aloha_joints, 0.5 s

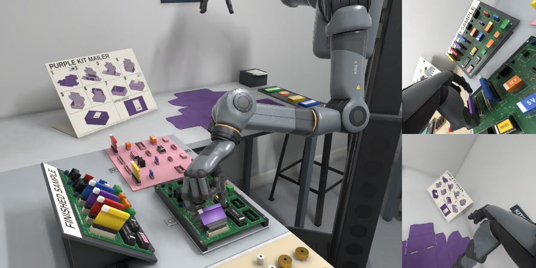R joints 49 74 -17 116 -110 93 -136, 508 -196 1239, 0 0 -100, 100 0 0, 96, tips 17 -13 122, 29 106 123, 6 107 125, -18 107 121. L joints -12 13 33 105 -16 -70 19, 309 652 916, -25 27 -93, -59 -80 -7, 31, tips 16 -13 124, 26 -77 125, 6 -44 71, -13 -40 63. Torso joints 754. Base. Camera 159 1225 1342, 26 -88 -41, -96 -28 0
[-0.212, 0.223, 0.574, 1.835, -0.277, -1.225, 0.326, 0.33, 0.016, -0.013, 0.124, 0.026, -0.077, 0.125, 0.006, -0.044, 0.071, -0.013, -0.040, 0.063, 0.863, 1.291, -0.305, 2.029, -1.913, 1.626, -2.379, 1.00, 0.017, -0.013, 0.122, 0.029, 0.106, 0.123, 0.006, 0.107, 0.125, -0.018, 0.107, 0.121, 0.754, 0.000, 0.000, 0.000]

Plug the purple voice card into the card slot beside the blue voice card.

[-0.178, 0.237, 0.862, 1.909, 0.334, -1.313, 0.226, 0.17, 0.019, -0.027, 0.122, 0.025, -0.064, 0.123, 0.006, -0.044, 0.066, -0.013, -0.041, 0.058, 0.863, 1.291, -0.305, 2.029, -1.913, 1.626, -2.378, 1.00, 0.017, -0.013, 0.122, 0.029, 0.106, 0.124, 0.006, 0.107, 0.125, -0.018, 0.107, 0.121, 0.754, 0.000, 0.000, 0.000]
